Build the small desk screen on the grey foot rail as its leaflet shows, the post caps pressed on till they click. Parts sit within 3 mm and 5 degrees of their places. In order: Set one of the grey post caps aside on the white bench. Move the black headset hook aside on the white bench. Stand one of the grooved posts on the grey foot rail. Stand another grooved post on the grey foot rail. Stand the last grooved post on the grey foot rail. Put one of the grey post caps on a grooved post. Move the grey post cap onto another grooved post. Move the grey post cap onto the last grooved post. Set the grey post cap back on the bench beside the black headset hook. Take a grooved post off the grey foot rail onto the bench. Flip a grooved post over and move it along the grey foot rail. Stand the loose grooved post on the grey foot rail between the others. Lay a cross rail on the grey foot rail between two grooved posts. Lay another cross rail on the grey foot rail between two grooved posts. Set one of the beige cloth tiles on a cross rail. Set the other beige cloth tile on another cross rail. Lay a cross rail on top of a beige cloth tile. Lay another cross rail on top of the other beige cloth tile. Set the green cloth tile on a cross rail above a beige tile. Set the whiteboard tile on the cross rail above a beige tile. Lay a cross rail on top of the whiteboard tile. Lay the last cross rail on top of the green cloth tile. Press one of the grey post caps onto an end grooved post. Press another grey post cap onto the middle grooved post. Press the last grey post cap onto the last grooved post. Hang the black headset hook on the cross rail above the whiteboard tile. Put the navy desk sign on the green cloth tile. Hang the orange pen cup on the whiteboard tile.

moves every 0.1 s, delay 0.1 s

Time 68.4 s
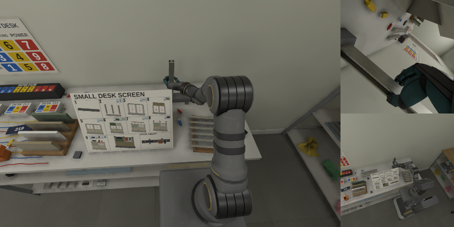C554 R504630402486515598401500486025t512520604i517558605m503558605e537562307

hold
hold
Rt500500501
R501499498
R502498488
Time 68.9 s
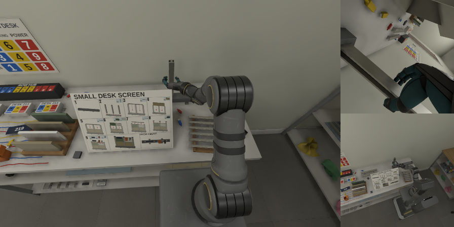C554 R504630402486515598401500486040t513513604i517566605m503565605e537562307

R504495476t500498500i500502500m500502500
R505491467499501500500
R506484466498502501500
R505469475496506503500
